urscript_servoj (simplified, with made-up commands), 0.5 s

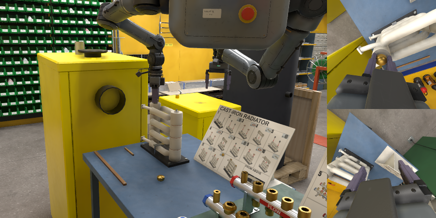R joints 30 -12 -28 79 11 -112 20, 534 6 347, 0 0 -100, 0 -100 0, 94. L joints 79 48 -104 87 -68 -6 44, 493 317 269, 0 -1 -100, -100 -8 0, 30. Torso joints 680. Base. Camera -940 15 608, 95 17 -26, 18 -98 3
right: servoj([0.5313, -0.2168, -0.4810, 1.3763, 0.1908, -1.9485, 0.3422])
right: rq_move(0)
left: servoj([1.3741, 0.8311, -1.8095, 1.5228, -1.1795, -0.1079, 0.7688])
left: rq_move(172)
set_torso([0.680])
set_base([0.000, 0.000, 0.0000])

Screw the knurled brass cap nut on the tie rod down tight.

left: servoj([1.4123, 0.8271, -1.8705, 1.5336, -1.1442, -0.0899, 0.2368])
left: rq_move(255)
set_base([0.000, 0.000, -0.0002])
